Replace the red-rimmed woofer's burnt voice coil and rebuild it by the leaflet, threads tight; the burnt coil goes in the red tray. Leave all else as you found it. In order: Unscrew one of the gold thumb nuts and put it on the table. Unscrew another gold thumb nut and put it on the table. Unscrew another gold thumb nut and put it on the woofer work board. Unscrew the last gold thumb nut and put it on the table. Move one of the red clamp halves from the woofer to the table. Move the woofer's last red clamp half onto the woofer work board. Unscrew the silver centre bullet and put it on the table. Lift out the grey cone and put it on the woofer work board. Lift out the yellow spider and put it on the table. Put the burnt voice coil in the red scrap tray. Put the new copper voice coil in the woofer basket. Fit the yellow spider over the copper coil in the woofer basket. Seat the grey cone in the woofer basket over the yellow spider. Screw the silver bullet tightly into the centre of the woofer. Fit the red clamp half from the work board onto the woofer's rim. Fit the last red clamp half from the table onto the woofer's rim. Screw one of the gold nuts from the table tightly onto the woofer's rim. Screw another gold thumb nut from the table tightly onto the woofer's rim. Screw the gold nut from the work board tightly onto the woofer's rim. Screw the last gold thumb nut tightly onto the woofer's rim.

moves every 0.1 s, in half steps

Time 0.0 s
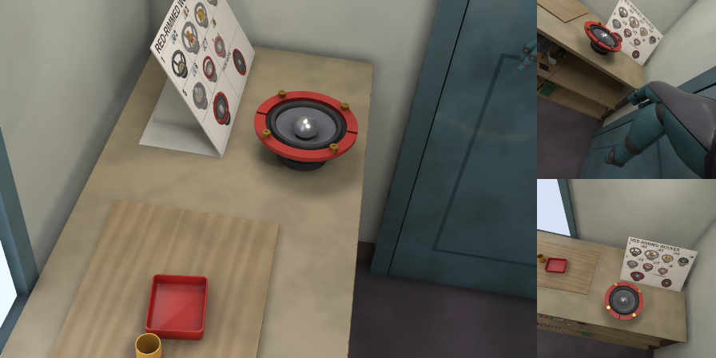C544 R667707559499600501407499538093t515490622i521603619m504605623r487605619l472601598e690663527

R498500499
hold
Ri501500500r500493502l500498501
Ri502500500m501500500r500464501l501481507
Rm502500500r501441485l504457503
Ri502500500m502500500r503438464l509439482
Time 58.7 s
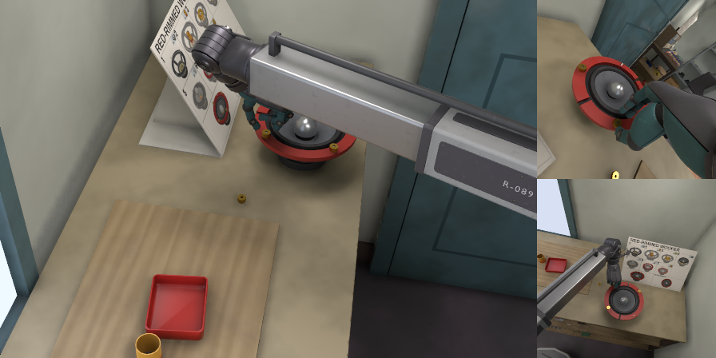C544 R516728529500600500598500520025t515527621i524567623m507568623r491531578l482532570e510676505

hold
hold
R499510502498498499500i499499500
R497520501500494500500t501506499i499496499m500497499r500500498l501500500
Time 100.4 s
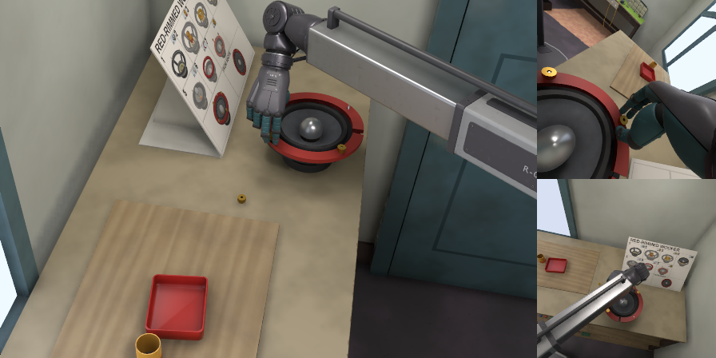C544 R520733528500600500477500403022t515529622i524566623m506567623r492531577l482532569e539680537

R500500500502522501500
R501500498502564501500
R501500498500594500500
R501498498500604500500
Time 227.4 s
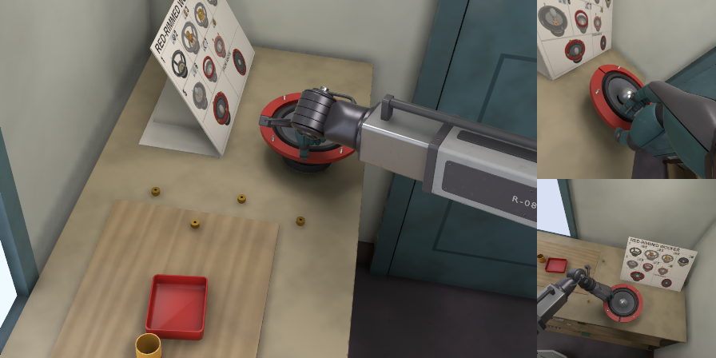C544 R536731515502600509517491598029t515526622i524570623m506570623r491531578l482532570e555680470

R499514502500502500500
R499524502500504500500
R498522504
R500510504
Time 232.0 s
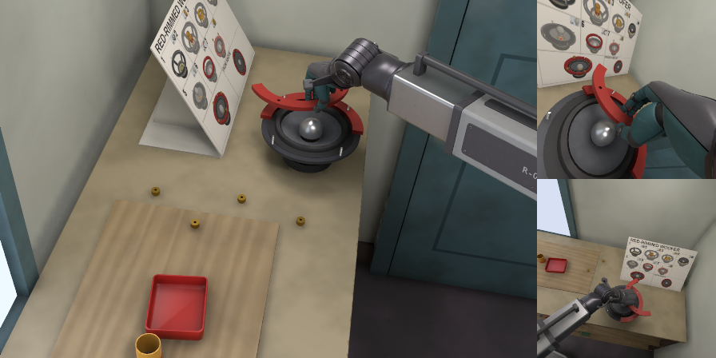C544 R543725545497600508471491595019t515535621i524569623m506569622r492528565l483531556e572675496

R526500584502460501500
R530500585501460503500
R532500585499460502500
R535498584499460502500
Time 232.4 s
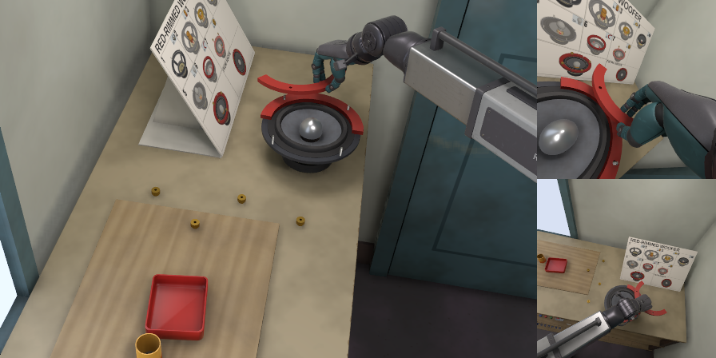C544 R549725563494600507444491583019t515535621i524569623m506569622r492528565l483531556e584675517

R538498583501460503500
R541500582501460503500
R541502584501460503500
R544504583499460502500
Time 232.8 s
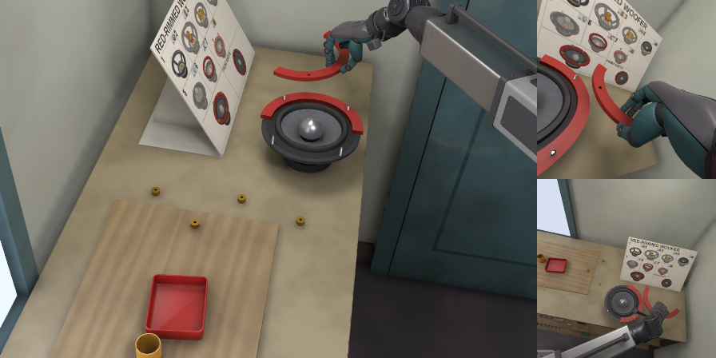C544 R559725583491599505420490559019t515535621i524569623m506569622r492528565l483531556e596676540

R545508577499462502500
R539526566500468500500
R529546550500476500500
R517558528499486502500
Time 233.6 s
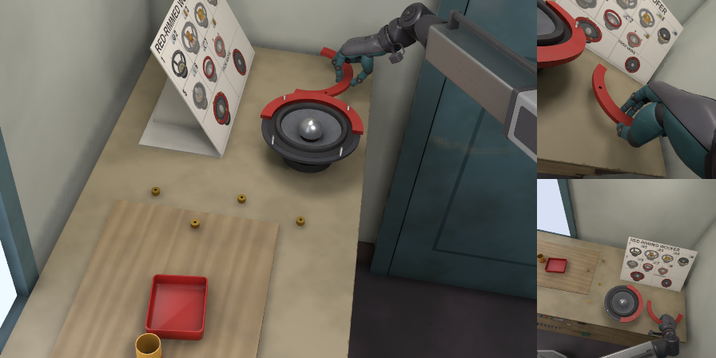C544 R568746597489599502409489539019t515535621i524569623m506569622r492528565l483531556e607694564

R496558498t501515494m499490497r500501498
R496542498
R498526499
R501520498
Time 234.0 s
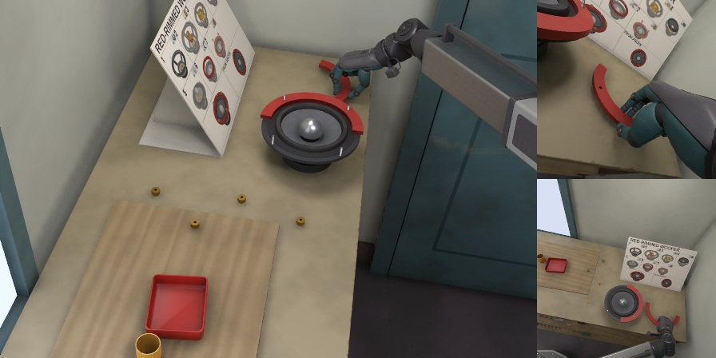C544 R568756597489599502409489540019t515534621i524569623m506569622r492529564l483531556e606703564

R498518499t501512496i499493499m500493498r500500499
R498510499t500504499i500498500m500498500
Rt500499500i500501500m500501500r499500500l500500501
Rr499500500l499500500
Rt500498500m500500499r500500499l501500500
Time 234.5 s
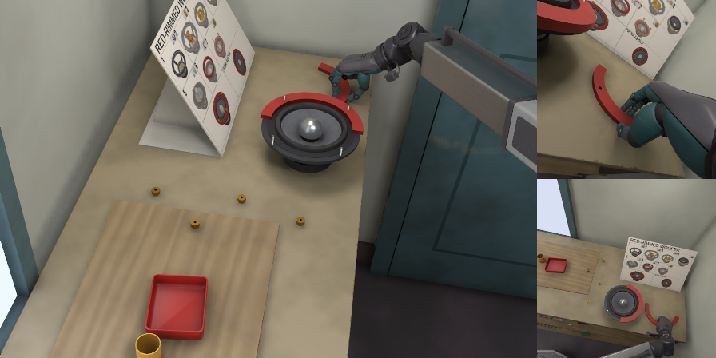C544 R568758597489599502409489540021t515534621i524571623m506571623r492529564l483531556e606705564

Ri500501500m500500499r500500499l501500500
Rt500497501m500501500r501500500l501500501
Rt500496501i500501500m500501500
hold
Rt500495501
Ri500499500m500499500
R498498499t500495501m500498500
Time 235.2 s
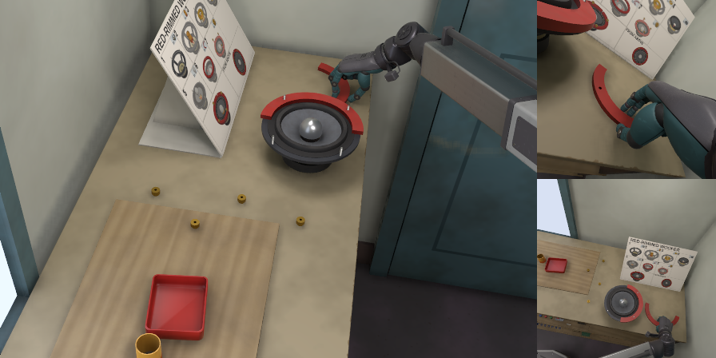C544 R568758597489599502409489540025t515532621i524572623m506572622r493529565l483531556e606705564

R498476499i500498500
R497448501i500498500m500498500
R498424499t500497500r499500503l499500504
R498408499t500497500r499499506l499500506
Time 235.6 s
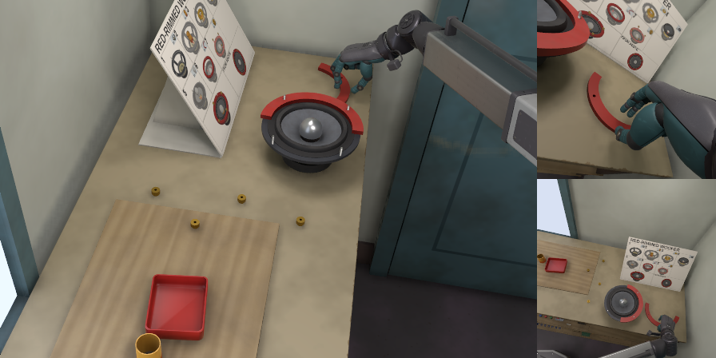C544 R568748597489599502409489540027t515528622i524570623m506570622r493529565l483531557e606696564

R498402499r499502509l499500510
R494406495501508498500r499503510l500501511
R476428475498534495500r500502504l500501505
R458450453495564491500r500501503l500501502
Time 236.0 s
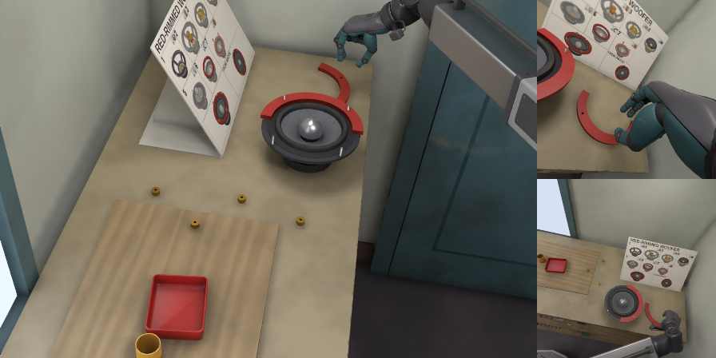C544 R566728595491600503414491550029t515526622i524570623m506570622r491531576l482532568e603679558

R449476440494580490500r500500502l500501502
R445490434492588489500
R447498435492588489500l500500503
R449502435491590491500
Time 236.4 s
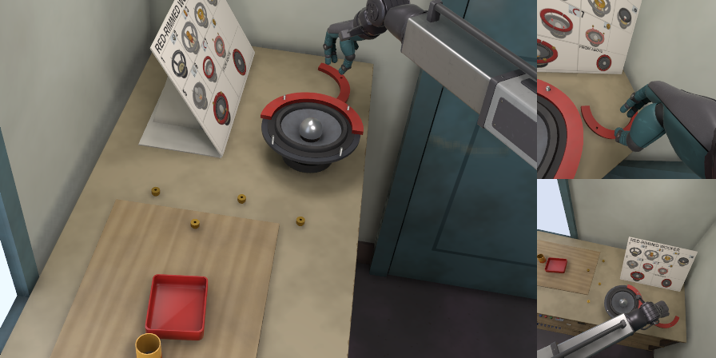C544 R555725581499600498459501591029t515526622i524570623m506570622r491531578l482532570e583673535

R453506437492590494500
R457512442491584496500
R471524459493556497500
R484534479496528498500
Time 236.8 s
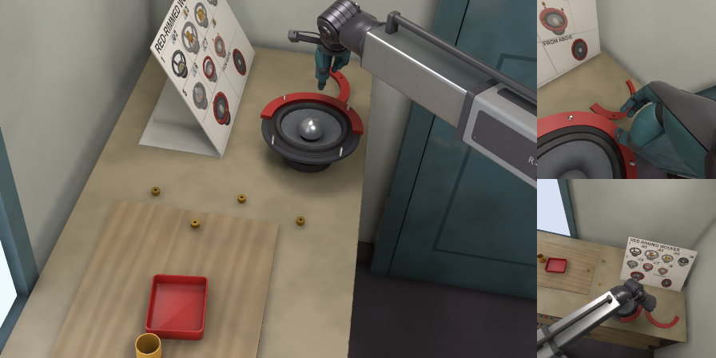C544 R547728569498600492514508599029t515526622i524570623m506570622r491531579l482532570e563674524

R495526493498510499500
hold
R498502499
hold
R497504501
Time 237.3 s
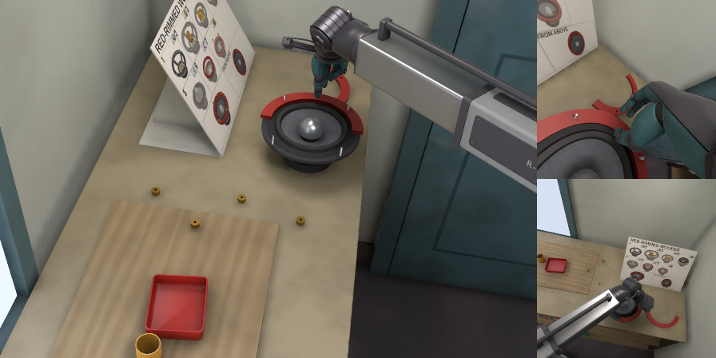C544 R546731568498600492519509598029t515526622i524570623m506570622r491531579l482532570e561677524

R499514502
R501522503
R500520500
R499514497
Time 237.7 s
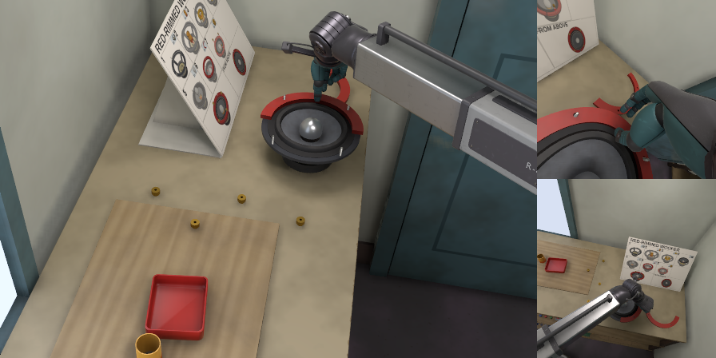C544 R546735568498600492519509598029t515526622i524570623m506570622r491531579l482532570e561680524

R498508499
R499506502
R498508504
R499510502
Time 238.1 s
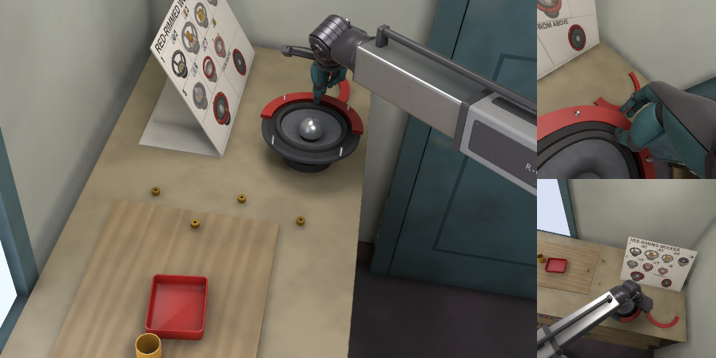C544 R546736568498600492519509598029t515526621i524570623m506570622r491531579l482532570e561681524

R499508502t500499501
hold
Rt500498501
Ri500496500m500496500
R498506499i500493500m500493500
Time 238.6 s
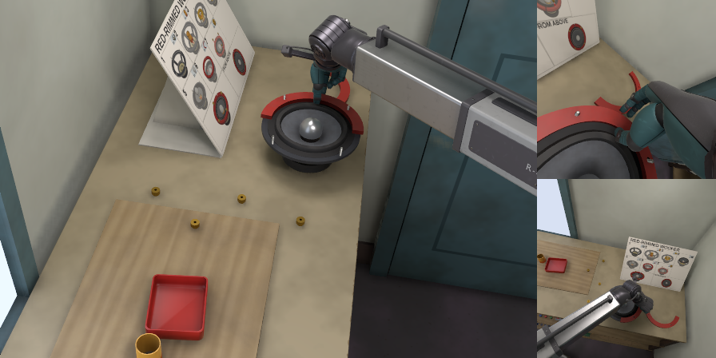C544 R547737568498600491519509598028t515526622i524569623m506569622r491531579l482532570e561682525

Rt500501500i500495500m501498500r500500499
Rt501506499i500501500m500501500r500500498l501500499
Rt501513497i499499499m500499499r500499496l501499497
Rt502520494i499495498m500494497r500499496l502499496
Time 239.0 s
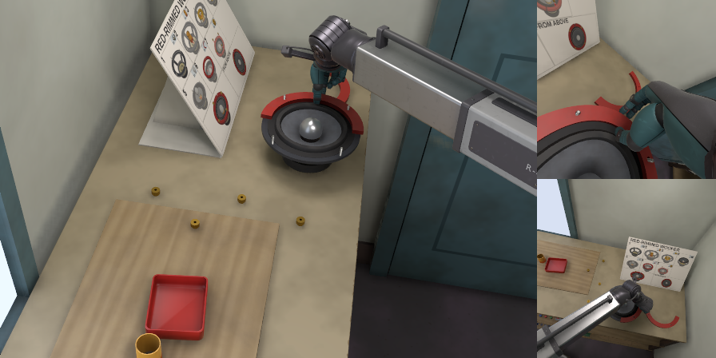C544 R546737568498600491519509598023t515528621i523566623m506567622r491531577l482532569e561682524

Rr500499496l502499496
Rt502520494i499493499m500493498r500499496l502500496
Rt502519494r500499496l501499496
Rr500499496l501499496
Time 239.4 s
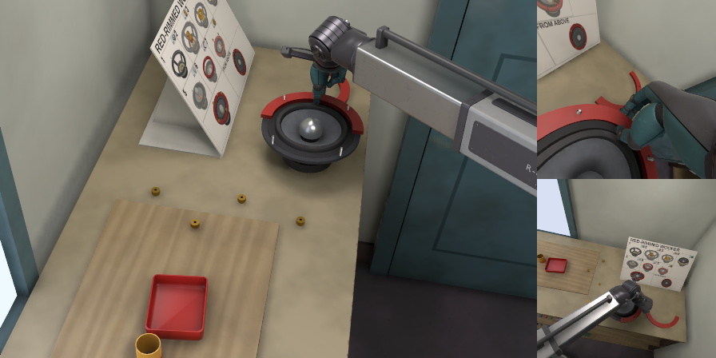C544 R546737567498600491519509598018t515530621i523563622m506563621r492529573l484531564e561682524

Rt502520493i499493498r500499496l501499496
Rr500499496
Rr500499496l500500498
Rr500499496
R500504504
R499500502r500500496l500501499
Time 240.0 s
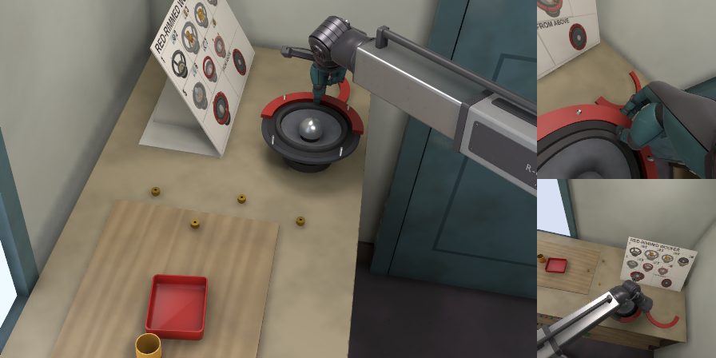C544 R546737568498600491519509598018t515530621i523563622m506563621r492528568l484530559e561682524

R499494502
R499482502
R499472502
R499466502
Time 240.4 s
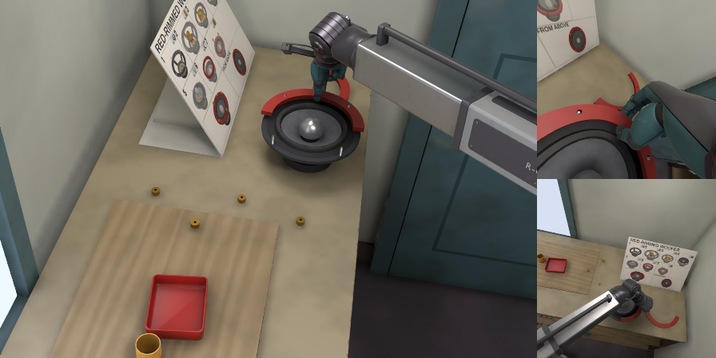C544 R546733567498600492519509598018t515530621i523563622m506563622r492528566l483531557e561679524

R501470503
R499480502
Rt503518493m499492497r500501498l501500500
hold
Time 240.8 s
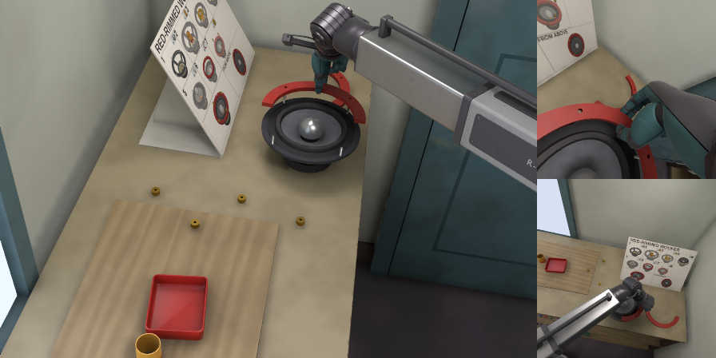C544 R546729568498600492519509598017t515532621i523564622m506564622r492528566l483531557e561675524

R500500500
R498496499
R489484495500496500500
R473472487500492500500
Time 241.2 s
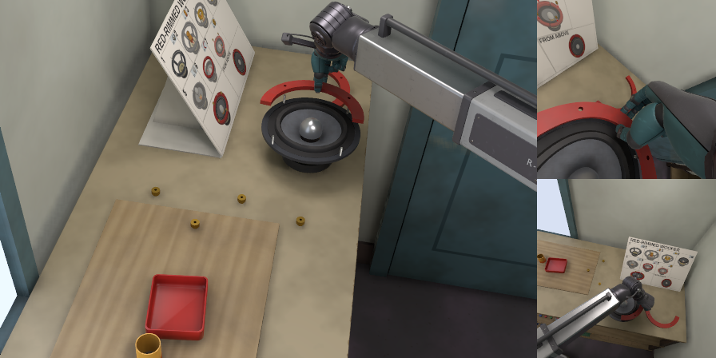C544 R546729567498600492518509598017t515532621i523565623m506564622r492529565l484531557e560674523

R451478472500488500500
R432490461500482500500
R422498454500478500500
R421498451500478500500
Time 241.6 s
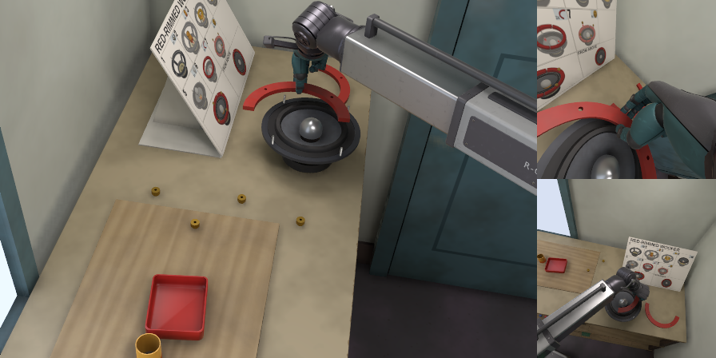C544 R532725559500600492505508600017t515532621i523565623m506564622r492529565l484531557e551672517

R424500450500480500500
R428500447500480500500
R427500445500478500500t501517494i499490498r499500498
R429500444500478500500
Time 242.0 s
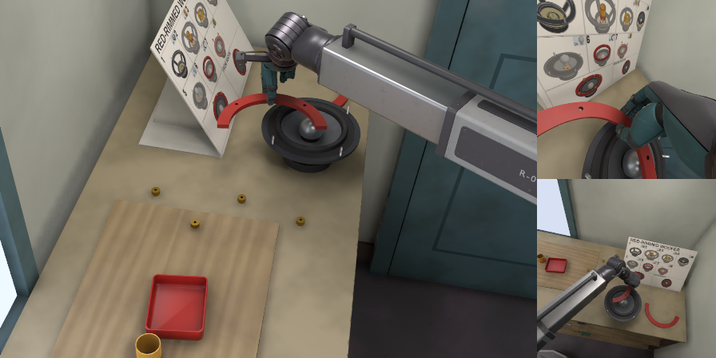C544 R516725548502600492489508599017t515532621i523565623m506564622r492529565l484531557e540672507

R430500442500478500500
R431500440499480502500
R430500437497480501500
R433500437498478499500
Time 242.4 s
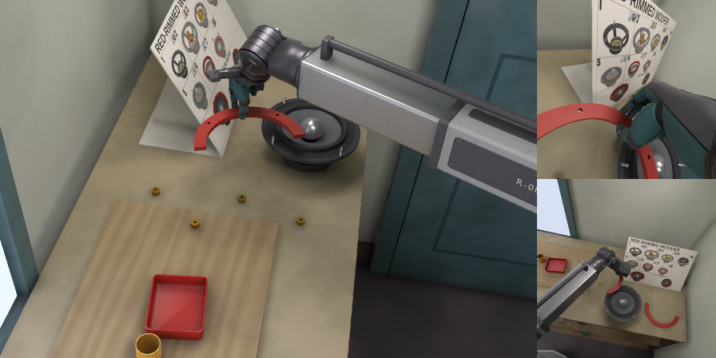C544 R501725534503600493474508596017t515532621i523564623m506564622r492528565l483531557e530672497

R436498436500478500500
R436498434500478500500
R437500432499478502500
R440500431499480502500
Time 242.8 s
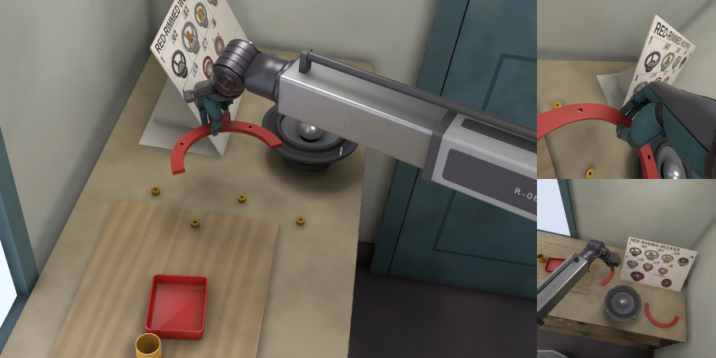C544 R487725520505600494458508590017t515532621i523564623m506564622r492528565l483531557e521671486

R442500427500480500500
R443500426500478500500
R444500427499478502500
R445500425499478502500
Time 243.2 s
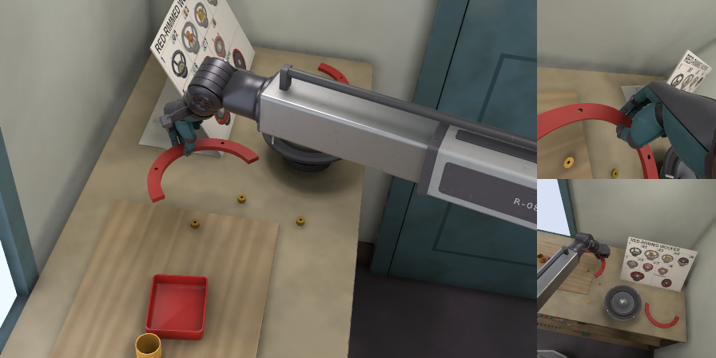C544 R474725503505600495444507583017t515532621i523564623m506564622r492528565l483531557e512672474

R449500422500480500500
R450500420500480500500
R451498418500478500500
R453498417499478502500
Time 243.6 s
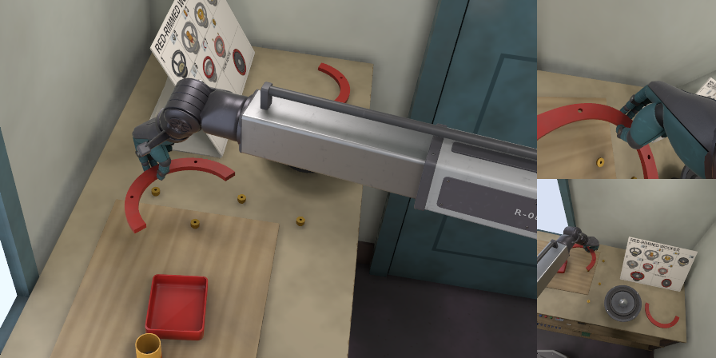C544 R463725485507600497432507573017t515532621i523564623m506564622r492528565l483531557e505672460

R455500418499478502500
R458506417498480499500
R465520425498482499500
R471538440499484502500
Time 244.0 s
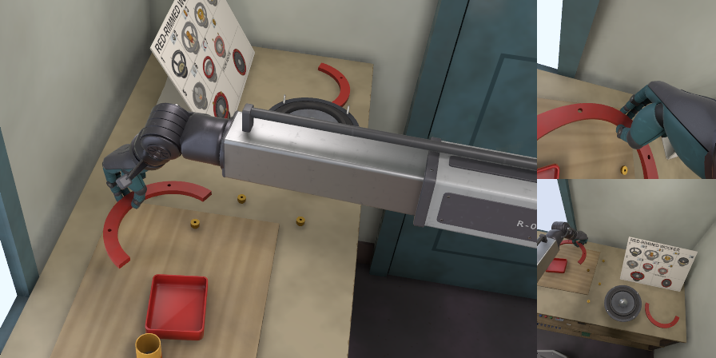C544 R453727468507600498421507561017t515532621i523564623m506564622r492528565l483531557e498673448

R482552463499490502500
R493564483
R498568495
R500568500
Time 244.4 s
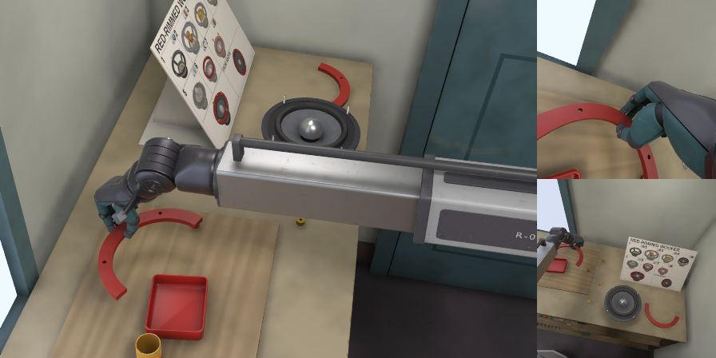C544 R451740462507600498419507558017t515532621i523564623m506564622r492528565l483531557e497685444

R499562502
R501554503
R502538501500498500500
R502526501
